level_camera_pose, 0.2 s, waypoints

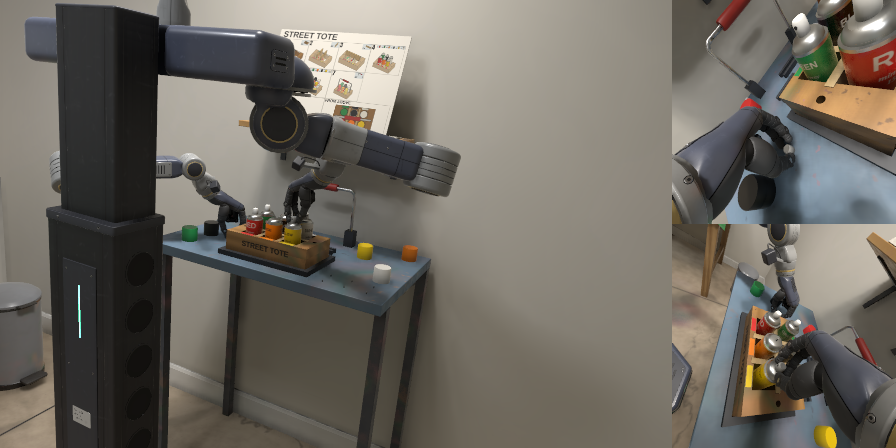R -67 329 1291, -4 100 4, -65 -6 76, 4, tips 16 39 122, 26 68 127, 5 50 121, -10 43 56, -22 41 51. L -269 441 1467, 5 100 3, -82 6 -57, 14, tips 15 -33 124, 24 -63 125, 6 -60 125, -10 -40 66, -21 -39 60. Base. Camera 460, 3 25 97, 99 -11 0
R483582573496600504435494576004t500500500i500500500m500500500r500500500l500500500 L433610617505600503418506443014t500500500i500500500m500500500r500500500l500500500 B500500500

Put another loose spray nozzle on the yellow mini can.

R483581573497600504435495575025t499489502i498503498m500520504r500499503l500498505 L433610617505600503418506443007t500496500i500503500m500504500l500500499
